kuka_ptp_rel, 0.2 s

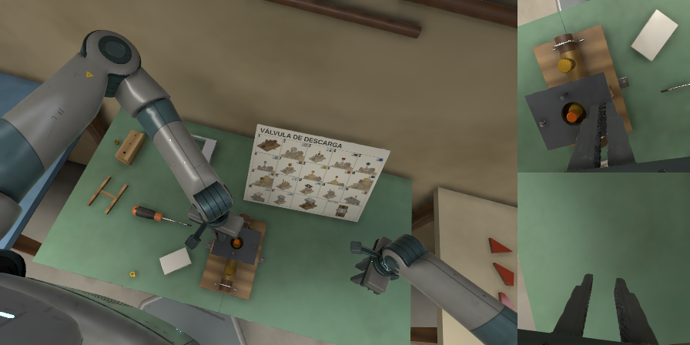R joints 85 72 -121 118 69 -60 -30, 427 -434 148, 0 0 -100, 99 -12 0, 31. L joints 85 8 -121 122 65 -64 -60, 371 -24 163, 0 -5 -100, 2 100 -5, 8. Torso joints 926. Base. Camera 165 -131 1037, 45 8 -89, 36 -93 10

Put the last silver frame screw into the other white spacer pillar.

L: PTP_REL {A1 -0.50, A2 -0.10, A3 -0.29, A4 -0.46, A5 -0.48, A6 0.15, A7 -0.07}
L: GRIP(0.0)
